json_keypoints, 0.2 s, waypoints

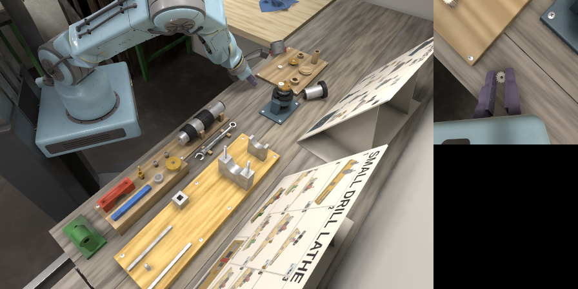R 591 -46 24, 61 -4 -80, -7 -100 0, 14. Base. Camera 254 -739 636, 17 60 -78, 95 -30 -2
{"arm": {"points": [518.3, -41.6, 119.8, 592.1, -29.4, 24.4, 589.8, -62.9, 24.3]}, "base": [0.0, 0.0, 0.000]}

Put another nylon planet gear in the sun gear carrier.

{"arm": {"points": [521.3, -55.5, 148.9, 594.9, -45.1, 53.4, 592.8, -74.9, 53.3]}, "base": [-0.1, -0.1, 0.000]}
